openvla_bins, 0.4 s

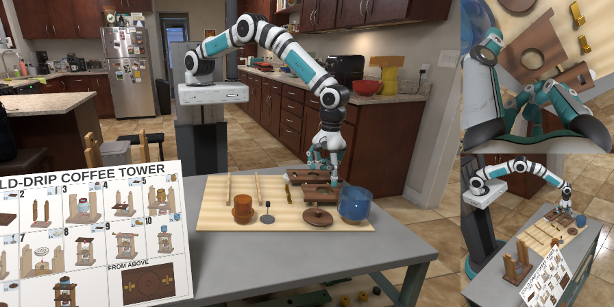R 325 61 906, 1 93 37, 1 -37 93, 108, tips 0 -90 146, -19 7 93, 29 39 147, -28 39 147, 10 3 128. Base. Camera 502, -2 -93 -37

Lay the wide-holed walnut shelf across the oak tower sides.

128 159 138 129 131 128 175 128 128 128 128 128 128 128 128 128 128 128 128 128 128 128 128 128 128
